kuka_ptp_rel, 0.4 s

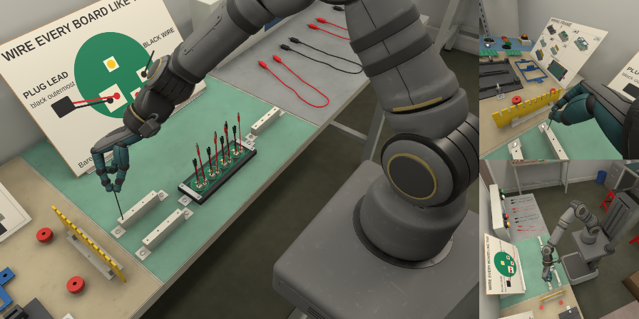R joints 9 34 29 106 57 26 -60, 481 249 125, -27 43 -86, 84 54 0, 0, tips 13 32 105, 14 45 106, 6 36 59. Torso joints 534. Base. Camera 18 404 635, 47 -49 -73, -75 -66 -4

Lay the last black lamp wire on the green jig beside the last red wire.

PTP_REL {A1 1.22, A2 -3.54, A3 -0.99, A4 0.60, A5 -1.44, A6 3.46, A7 2.18}
